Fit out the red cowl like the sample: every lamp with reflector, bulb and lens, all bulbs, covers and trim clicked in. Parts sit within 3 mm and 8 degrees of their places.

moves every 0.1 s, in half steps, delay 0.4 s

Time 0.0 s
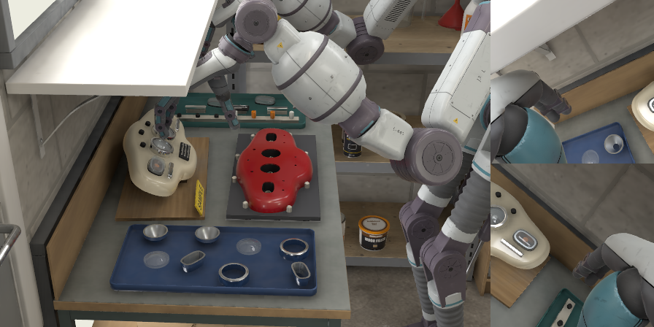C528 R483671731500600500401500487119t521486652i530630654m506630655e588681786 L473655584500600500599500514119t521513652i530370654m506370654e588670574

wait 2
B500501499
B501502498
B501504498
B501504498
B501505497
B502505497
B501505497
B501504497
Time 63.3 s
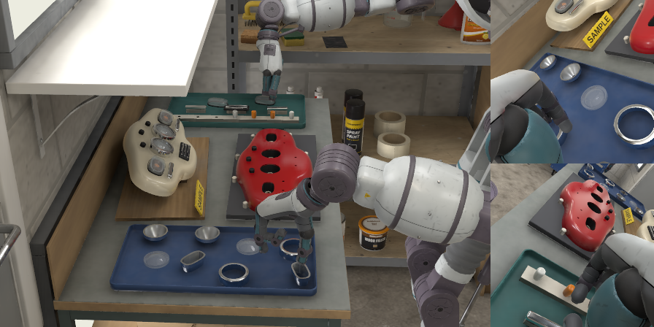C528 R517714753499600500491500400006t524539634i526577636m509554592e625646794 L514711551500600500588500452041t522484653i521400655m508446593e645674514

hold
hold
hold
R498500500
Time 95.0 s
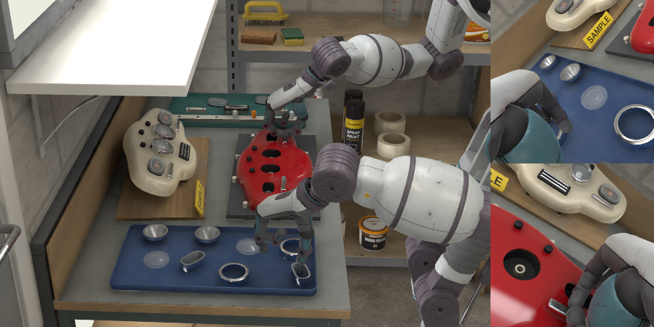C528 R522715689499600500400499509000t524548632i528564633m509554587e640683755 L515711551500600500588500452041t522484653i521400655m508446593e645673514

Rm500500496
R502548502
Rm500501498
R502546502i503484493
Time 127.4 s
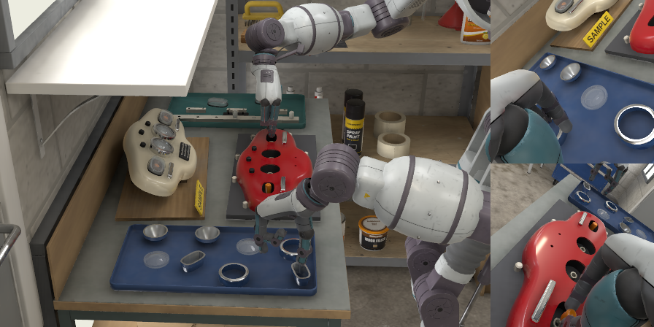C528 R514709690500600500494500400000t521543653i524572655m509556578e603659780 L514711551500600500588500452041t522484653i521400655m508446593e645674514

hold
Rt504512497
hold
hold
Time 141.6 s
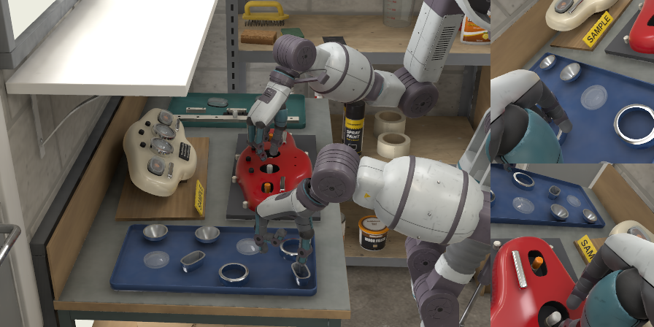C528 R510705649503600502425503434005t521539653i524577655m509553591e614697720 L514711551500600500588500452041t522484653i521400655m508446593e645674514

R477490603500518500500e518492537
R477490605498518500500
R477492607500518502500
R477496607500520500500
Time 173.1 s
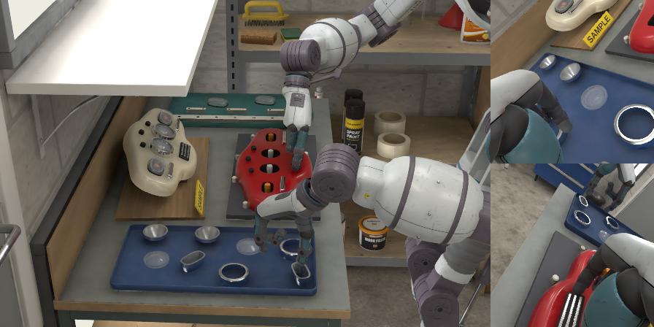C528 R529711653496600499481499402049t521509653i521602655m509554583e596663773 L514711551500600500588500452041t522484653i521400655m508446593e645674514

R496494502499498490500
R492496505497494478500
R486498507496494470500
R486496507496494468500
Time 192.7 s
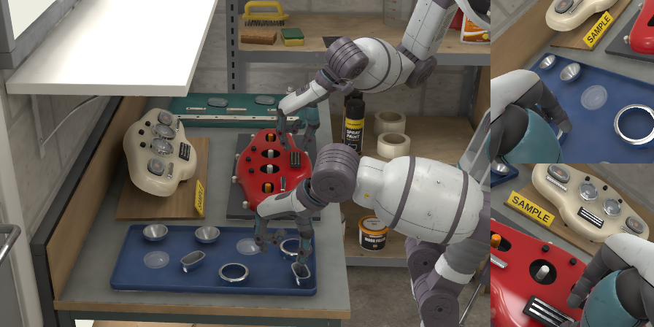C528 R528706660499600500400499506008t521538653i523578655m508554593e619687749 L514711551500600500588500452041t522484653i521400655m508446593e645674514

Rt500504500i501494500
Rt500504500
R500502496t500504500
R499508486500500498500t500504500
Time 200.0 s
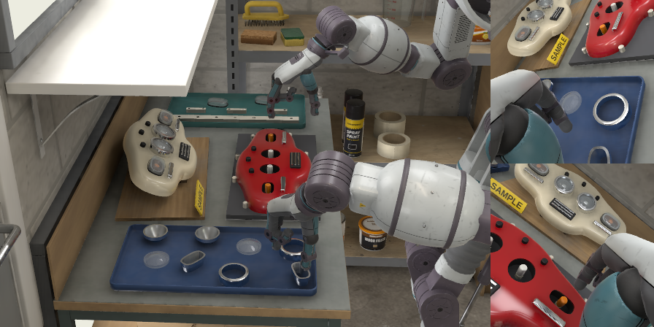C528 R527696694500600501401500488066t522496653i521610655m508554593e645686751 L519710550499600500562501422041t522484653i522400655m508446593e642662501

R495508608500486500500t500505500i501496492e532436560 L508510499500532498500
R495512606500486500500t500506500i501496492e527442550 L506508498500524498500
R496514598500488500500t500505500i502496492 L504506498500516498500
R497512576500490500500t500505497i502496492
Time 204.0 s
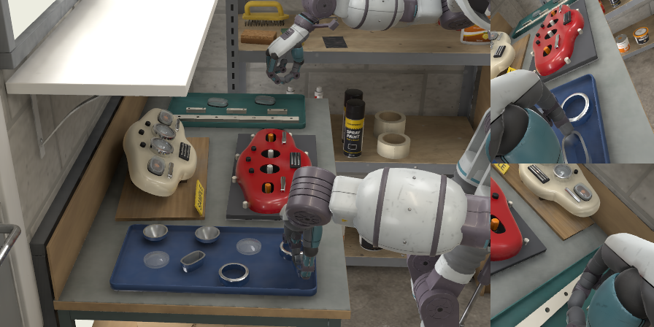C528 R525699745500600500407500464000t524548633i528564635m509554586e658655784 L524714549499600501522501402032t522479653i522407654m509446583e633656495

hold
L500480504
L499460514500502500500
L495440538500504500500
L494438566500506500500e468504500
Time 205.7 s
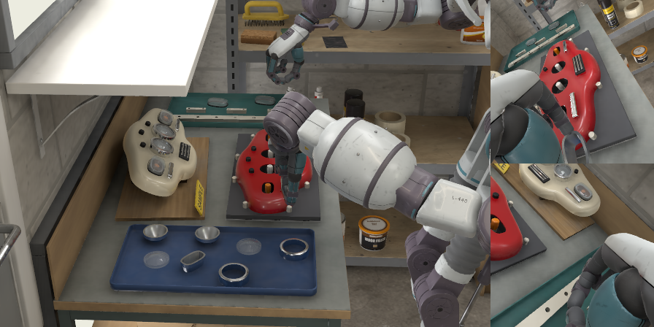C528 R525698745500600501407500464000t524548633i528565635m509554586e658655784 L520699597500600500511500401032t521479653i522407654m509445579e608670509

L492498614502506500500e446532585
L490498614502506500500e448528585
Ri500499500 L492502614502506500500e452524587
L490498614500506502500e452520589
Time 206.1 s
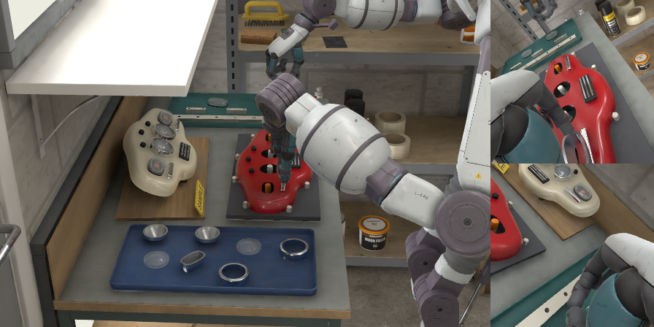C528 R525699745500600501407500464000t524548633i528564635m509554586e658655784 L518700624499600500506500400032t521479653i522407654m509445579e593681529

Ri500499499 L492498614500506502500e456516591
Ri500499499 L492500614502506500500
L490498614502506500500
L492500614t501493500m500499500
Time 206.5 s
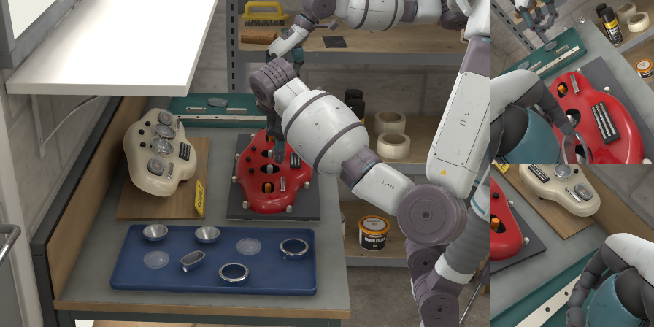C528 R525699745500600501407500464000t524548633i528565635m509554586e658655784 L516700645500600500502500400032t521479653i522407654m509445579e584685543

L493504610502504502500e453492571
L494510598502506502500e437472538
L494522566e443468506
L496530532502502500500e472482496
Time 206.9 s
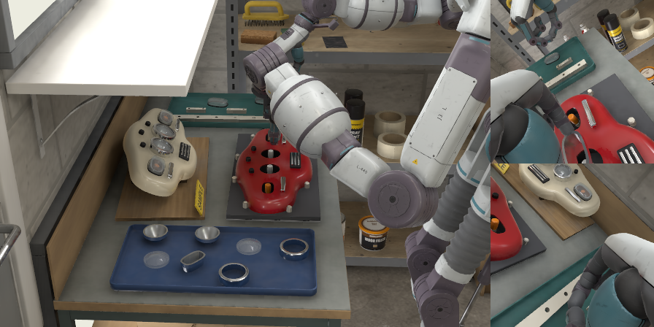C528 R525699745500600501407500464000t524548633i528565635m509554586e658655784 L514700669500600500498500400032t521479653i522407654m509445579e574687562

L501526508
L502508500
hold
hold
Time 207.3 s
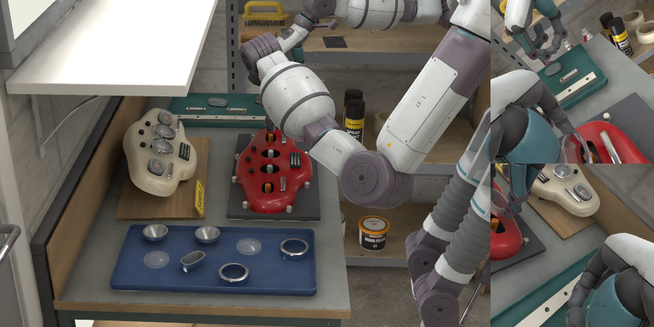C528 R525698745500600500407500464000t524548633i528565635m509554586e658655784 L513702689499600499495499400033t522479653i522407654m509444579e563683573

L502504500500502500500
L502506498
L502506498500502502500
L502506500
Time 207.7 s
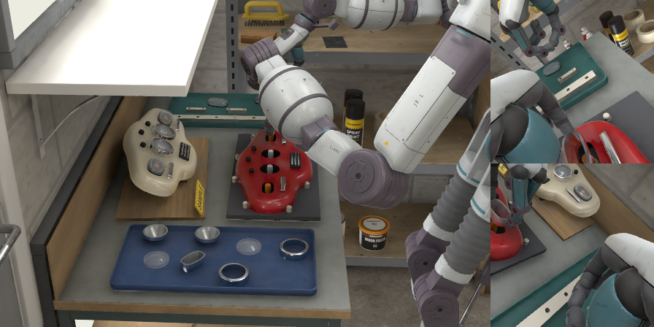C528 R525698745500600500407500464000t524548633i528565635m509554586e658655784 L513705690499600500494500400033t522479654i522407654m509444579e562683572

L500512500
L500520500
L500522498
L500520500
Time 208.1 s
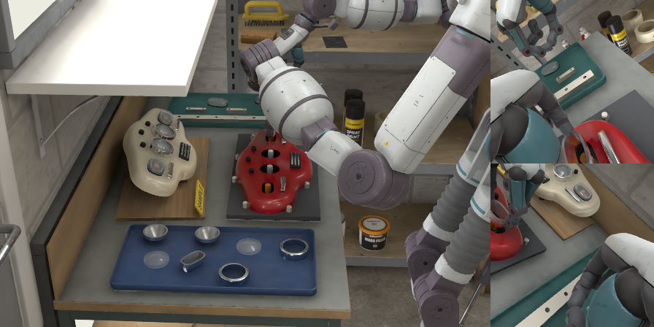C528 R525699745500600500407500464000t524548633i528565635m509554586e658655784 L513706690499600500493500400033t522479654i522407654m509444579e563683572

L500516500
L500512500
L500508500
L500508500
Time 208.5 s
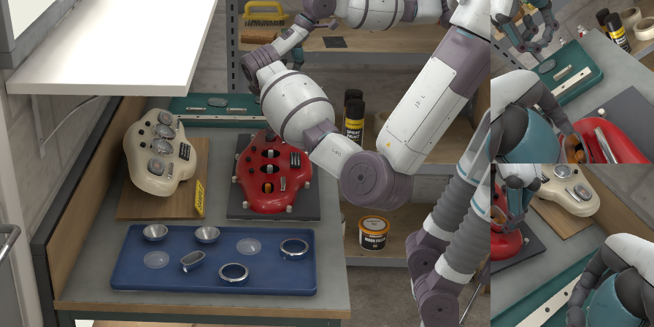C528 R525699745500600500407500464000t524548633i528565635m509554586e658655784 L513709690499600500493500400033t522479654i522407654m509444579e564683571

hold
hold
L498504500t501496500i500503500
L500502500t501500500i501500500
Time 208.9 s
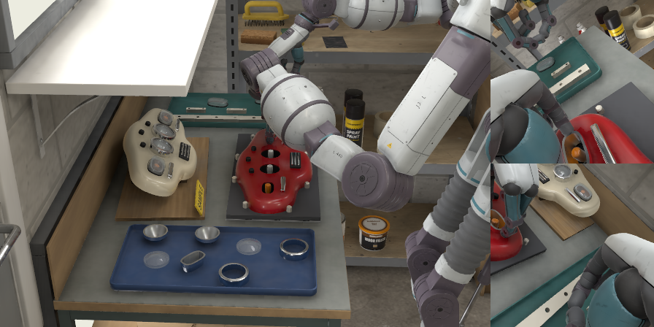C528 R525698745500600500407500464000t524548633i528565635m509554586e658655784 L513711690499600500493500400033t522479654i522407654m509444579e564684571

L500500498t500501500i500499500
L500498498
L498492500t500501500i500499500
L500484500t500502500i500499500
L500482502t500505500i500496500
L500486502t500504500m500500501
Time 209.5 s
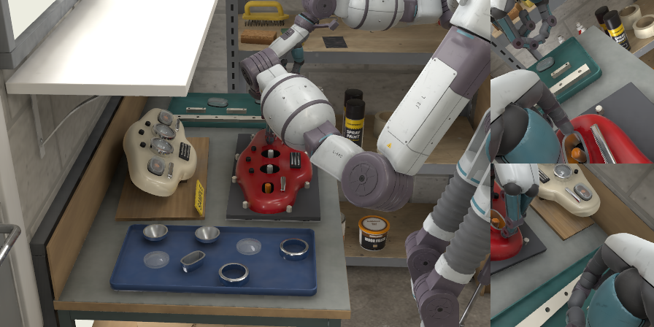C528 R525699745500600500407500464000t524548633i528565635m509554586e658655784 L513711690499600500493500400034t522480654i522406654m509444579e564684571

L500492502t500502500m500501506
Lm500500507
Lm500500507
Li499499500m500500507
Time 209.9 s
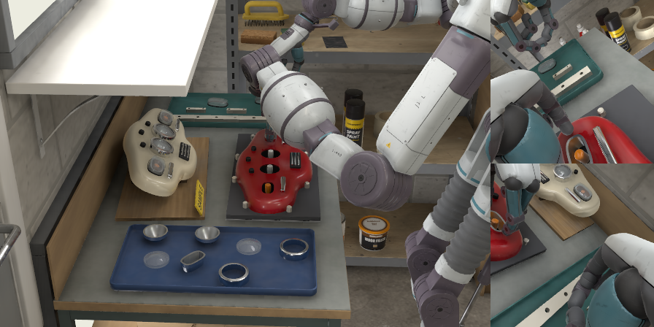C528 R525699745500600500407500464000t524548633i528565635m509554586e658655784 L513709690498600500493500400039t522483654i522403654m509444579e563683572

L500498498i499498500m500501506
L495488488500502498500m500501504
L490478471500506498500m500500502
L480480443500510500500
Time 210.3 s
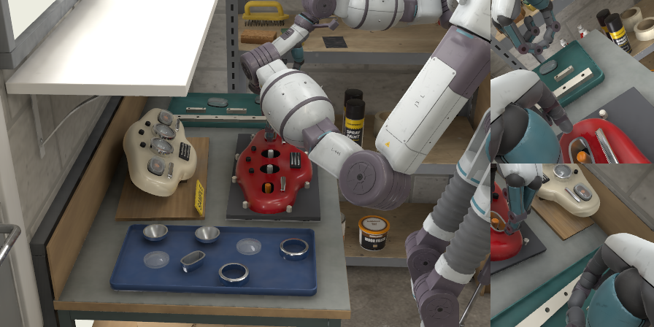C528 R525699745500600500407500464000t524548633i528565635m509554586e658655784 L513708690499600500493500400041t522484654i522402654m509445586e563683572

L473492418500512500500
L466496404500514500500
L465498397500516500500
L463500397500514498500
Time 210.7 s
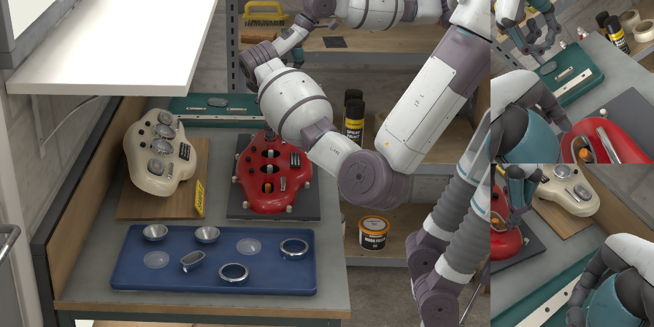C528 R525699745500600500407500464000t524548633i528565635m509554586e658655784 L512705688499600500491500400041t522484654i521400654m509446592e562682570

Rt500502500i500498500 L465502397500514498500e502478438
L465502397500514498500
Ri500498499 L465502397498516500500
Ri500499499 L463500397498514500500
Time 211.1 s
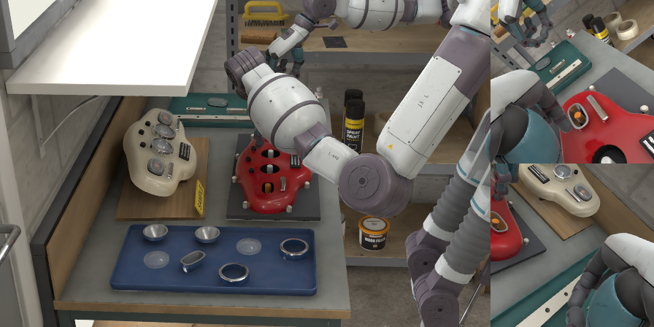C528 R525699745500600500407500464000t524548633i528565635m509554586e658655784 L505704666498600501480500402041t522484654i521400654m508446592e560676552

L465500397498514500500
L465502397498514498500
L465500399498516498500
L463500399500514500500
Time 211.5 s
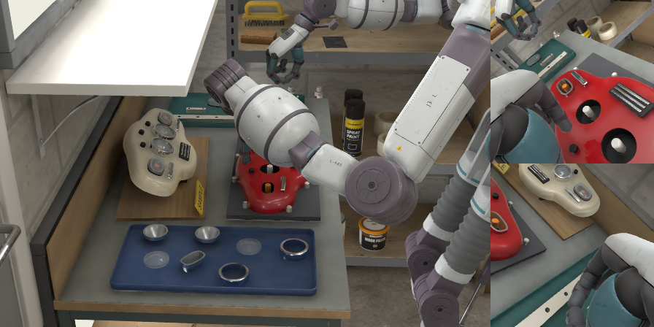C528 R525699745500600500407500464000t524548633i528565636m509554586e658655784 L499704647499600501471501404041t522484654i521400654m508446593e561672542

L465500397500514500500
L467502398498514500500
L465500397498516500500
L463500397498516500500
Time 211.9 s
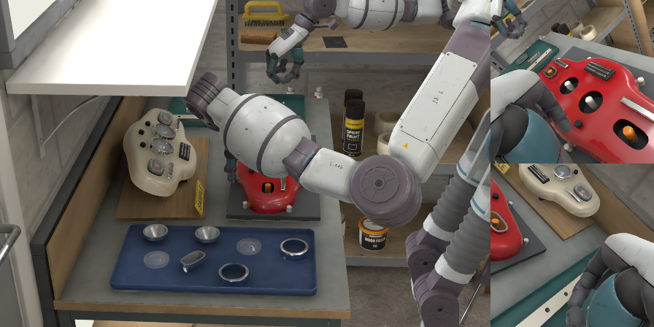C528 R525699745500600500407500464000t524548633i528565635m509554586e658655784 L491704626499600501461501408041t522484654i521400654m508446593e560666532

L465500397498514500500
L465500399498514500500
L465500397498514500500
L465500399498514500500
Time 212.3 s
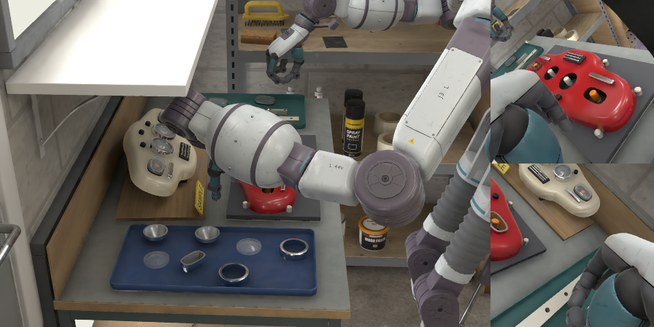C528 R525699745500600500407500464000t524548633i528565635m509554586e658655784 L484704604499600501451501413041t522484654i521400654m508446593e560659524

L464504401498516500500
L468520410498516500500
L473540426498514500500
L483548453498512500500
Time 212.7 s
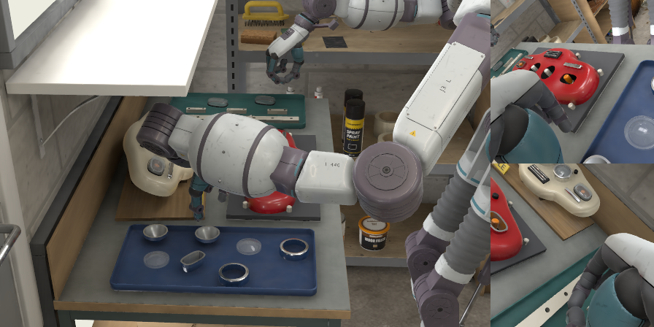C528 R525699745500600500407500464000t524548633i528565635m509554586e658655784 L476704583499600501442501418041t522484654i521400654m508446593e558653519

L491540477
L496524494496504502500
hold
hold
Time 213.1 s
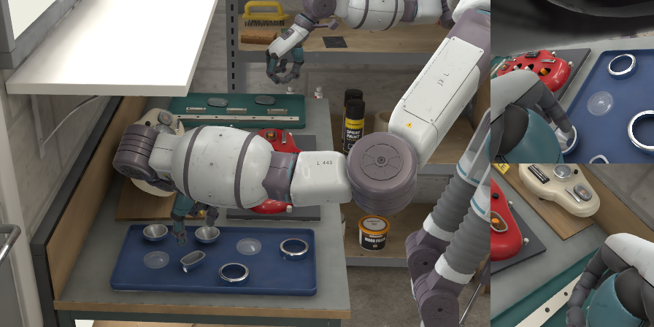C528 R525699745500600500407500464000t524548633i528565635m509554586e658655784 L470708564500600502434501425041t522484654i521400654m508446593e554648518

hold
Rt500501499
hold
L500508500
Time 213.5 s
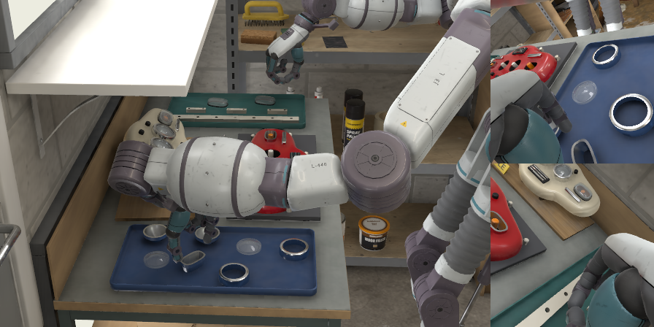C528 R525699745500600500407500464000t524548633i528565635m509554586e658655784 L468713560500600501431500428041t522484654i521400654m508446593e553649519

L498520498500502500500
L498528498
L498528500500502500500
L500522500
hold
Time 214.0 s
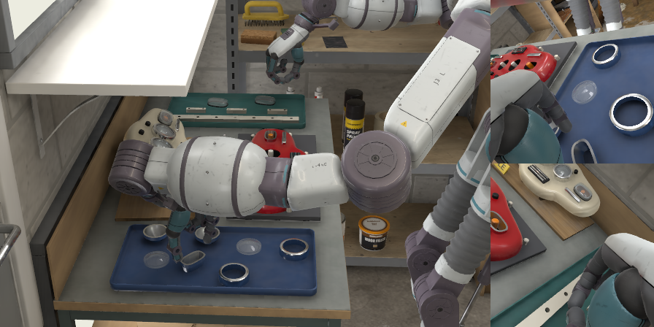C528 R525699745500600500407500464000t524548633i528565635m509554586e658655784 L468714560499600500431500428041t522484654i521400654m508446593e553649519

hold
hold
hold
Lt499498499i500502500
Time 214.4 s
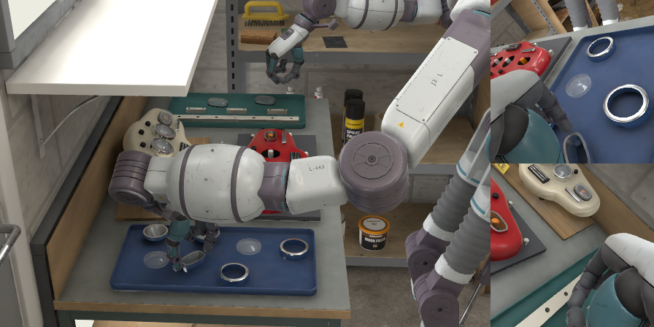C528 R525699745500600500407500464000t524548633i528565635m509554586e658655784 L468719560500600501430500429041t522484654i521400654m508445593e552650521

Lt499495499i500505500
hold
Lt500496500i500505500
Lt500497500i500505500
Lt500497500
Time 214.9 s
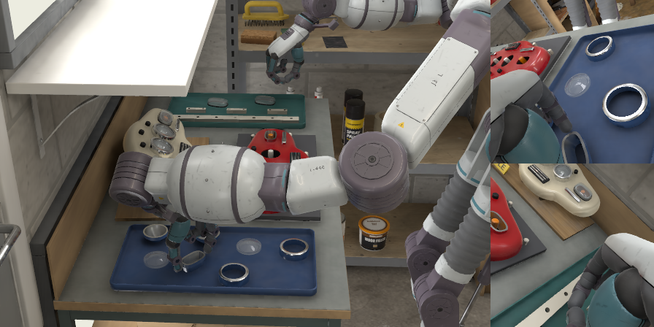C528 R525699745500600500407500464000t524548633i528565635m509554586e658655784 L468720560499600500430500429039t521483653i521401654m508446593e552650521

Lt500499500i500502500
Rt501502499 Lt501495500i501505500m500500497
Lt501494499i501506499m500501496
Ri500498499 L500496500t501492499i501507499m500500496
L500492500m500500496
L498486500m500500496
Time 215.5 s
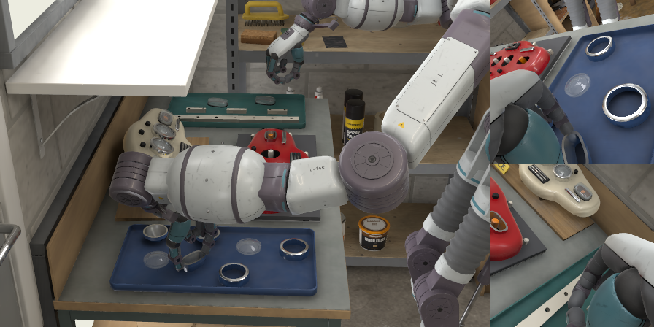C528 R525699745500600500407500464000t524548633i528565635m509554586e658655784 L468720560499600500430500429033t521480653i521406655m509446592e552650521

Ri500499499 L500482500m500500496
L500478500m500500496
L500478500
L500480500m500500496
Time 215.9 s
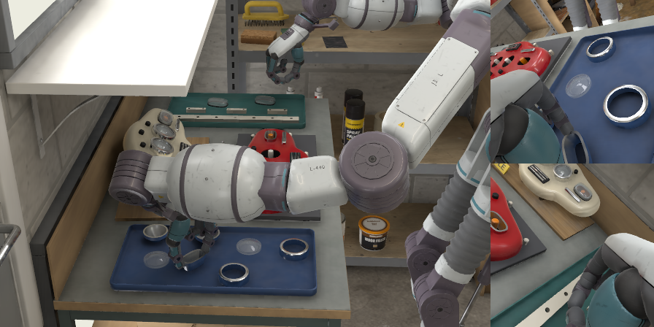C528 R525699745500600500407500464000t524548633i528565635m509554586e658655784 L468718560499600500430500429032t521479653i522407654m509446586e552650521

L500486500
hold
Lm500499498
hold
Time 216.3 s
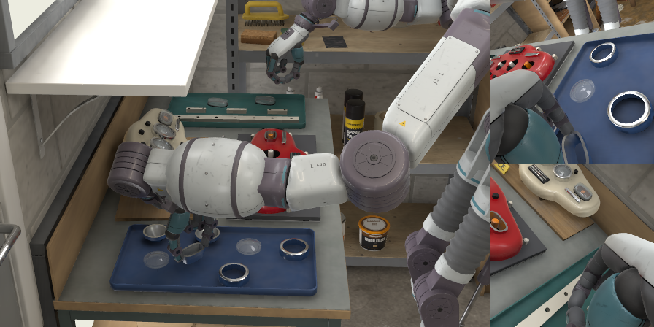C528 R525699745500600500407500464000t524548633i528565635m509554586e658655784 L468714560499600500430500429032t521479653i522407654m509446582e552649520

hold
L511490517500494500500
L522480534500488500500
L536468555500480500500
L547460571502476500500
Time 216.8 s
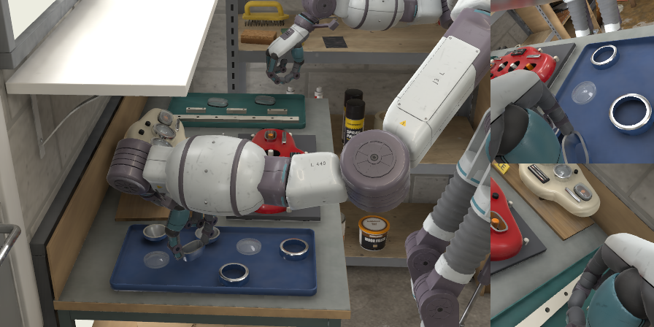C528 R525699745500600500407500464000t524548633i528565635m509554586e658655784 L468713560499600500430500429032t521479653i522407654m509445578e552649520

L555460584502472500500e544516477
L556462588502470498500
L558470592502468498500
L562480594502470498500
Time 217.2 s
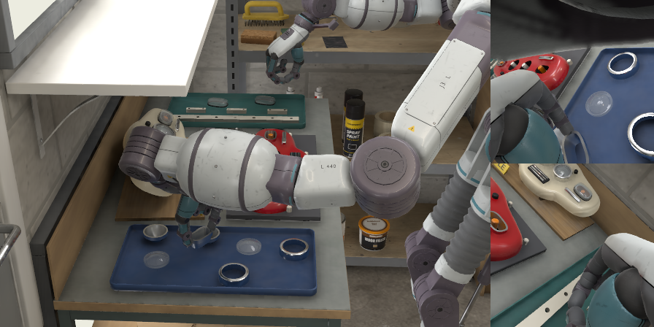C528 R525699745500600500407500464000t524548633i528565635m509554586e658655784 L473708568499600500438499422032t521479653i522407654m509445578e556650517

L562488594502470500500
L562492594502470500500
L562500596504468500500
L562506596504470500500
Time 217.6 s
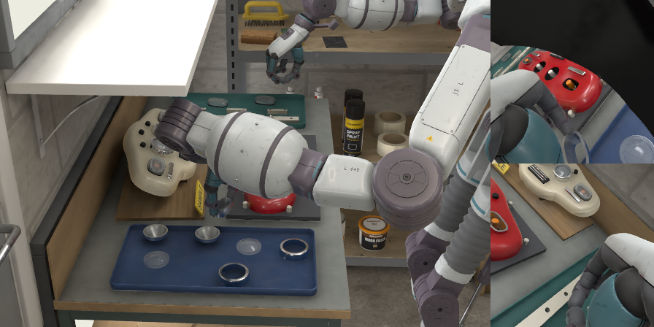C528 R525699745500600500407500464000t524548633i528565635m509554586e658655784 L485701587499600499456499410032t521479653i522407654m509445578e565654513

L560514592502472498500
L555518584502474498500
L540520563502480500500
L524520536502488502500
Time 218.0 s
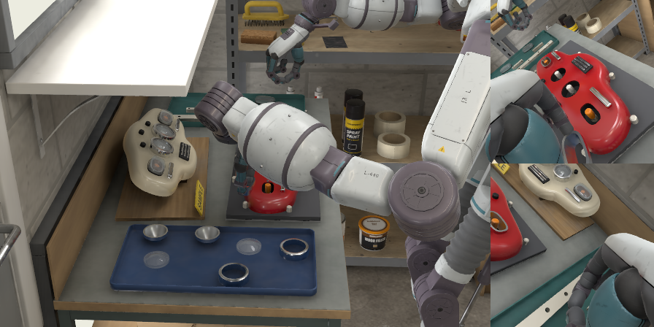C528 R525699745500600500407500464000t524548633i528565635m509554586e658655784 L498700607499600500477500403032t522479653i522407654m509445578e573660514

L509512515
hold
hold
Rt500501500 L500502500
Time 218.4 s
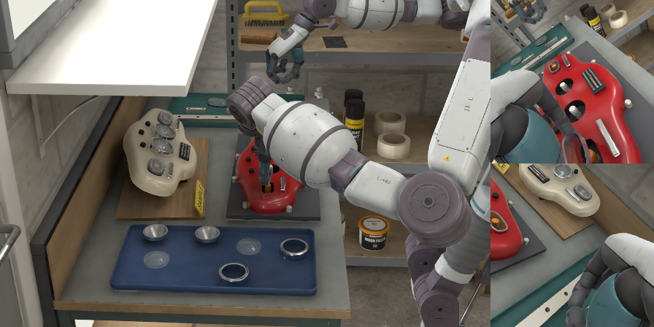C528 R525699745500600500407500464000t524548633i528565635m509554586e658655784 L508703622500600500493500400032t522479653i522407654m509445578e579667518

hold
Rt500501499
L502502498
L502504496500498500500
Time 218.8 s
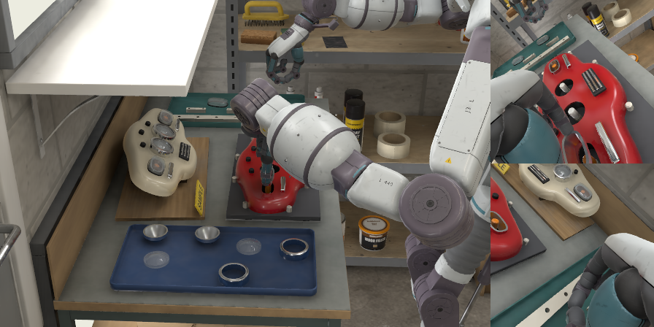C528 R525699745500600500407500464000t524548633i528565635m509554586e658655784 L509704623499600501494500400032t522479653i522407654m509445578e580668518

L502506498
L502508500
L502510500
L500514500
L500518500
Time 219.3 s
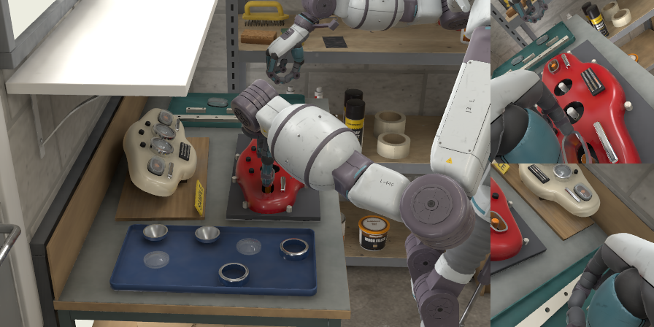C528 R525699745500600500407500464000t524548633i528565635m509554586e658655784 L509705623499600501494500400032t522479653i522407654m509445578e581669518

L500518500
L500516500
L500514500
L500512500
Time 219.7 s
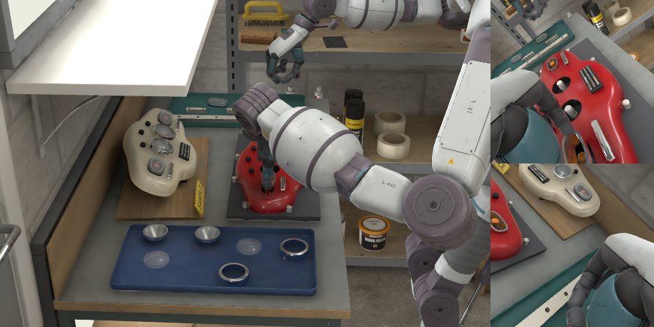C528 R525699745500600500407500464000t524548632i528565635m509554586e658655784 L509707623499600500495500400032t522479653i522407654m509445578e582669518

hold
L500502500
hold
hold
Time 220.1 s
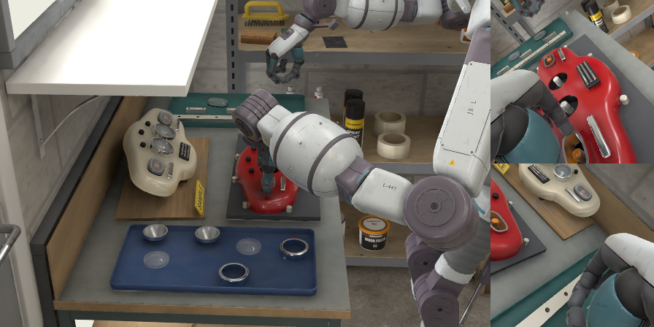C528 R525699745500600500407500464000t524548632i528565635m509554586e658655784 L509711623499600501495501400032t522479653i522407654m509445578e583670519

Lt500496500i500503500
Rt500502500i500498500 L500500500t500501500i500501500
Li500499500
L498498500
Rt501502499 L498490500t500501500i500499500
L500484500i500499500
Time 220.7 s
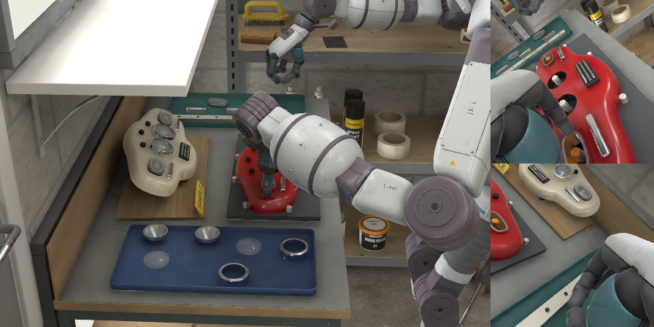C528 R525699745500600500407500464000t524548632i528565635m509554586e658655784 L509711623499600501495501400033t521479653i522406655m509445578e583670519

L500482502t500504500i500496500
L500486502
Ri500499499 L500492502t500502500i500497500m500501506
Li500498500m500502509
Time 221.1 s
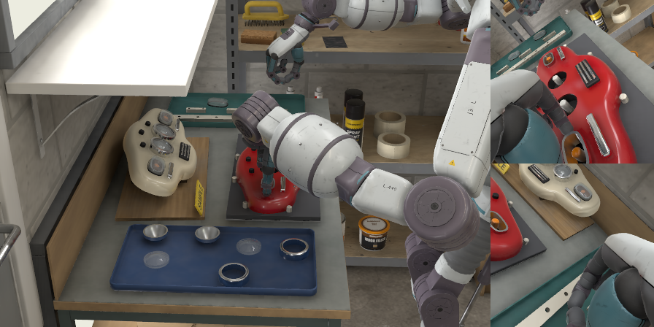C528 R525699745500600500407500464000t524548633i528565636m509554586e658655784 L509710623499600501495501400035t521481653i522405655m509445578e583669518

Lm500502509
Lm500500508
L500498500500498498500
L494494494498494498500m500499504
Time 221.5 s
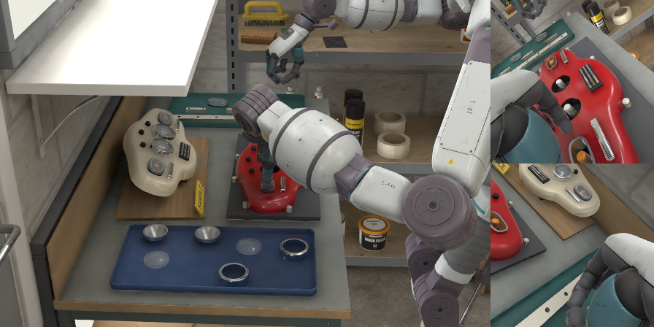C528 R525699745500600500407500464000t524548633i528565635m509554586e658655784 L509708623499600500495500400040t521484653i522401655m509446582e582669518

L487488485498486500500
Rt500501499 L478484472500478500500
L468482462500470500500
L465488458500466502500
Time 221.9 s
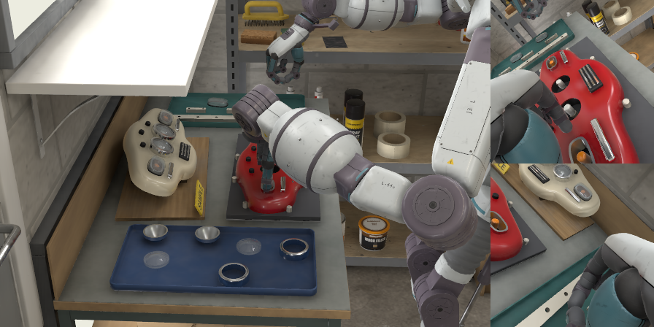C528 R525699745500600500407500464000t524548633i528565635m509554586e658655784 L509708623500600501495500400040t521484653i522400655m509446591e582669518

L467494460500464502500
L469502460500464500500
L463500457500462500500
L463502455500462500500
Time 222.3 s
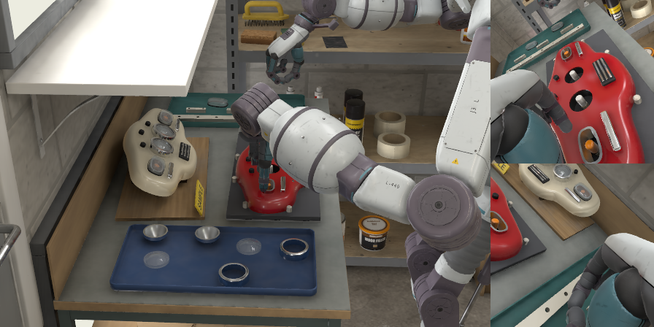C528 R525699745500600500407500464000t524548633i528565635m509554586e658655784 L505704618500600500510500401040t521484653i522400655m509446593e584668516

L463500453500464502500
L463500453498464502500e520506497
L463502455498464502500
L463500457500464500500
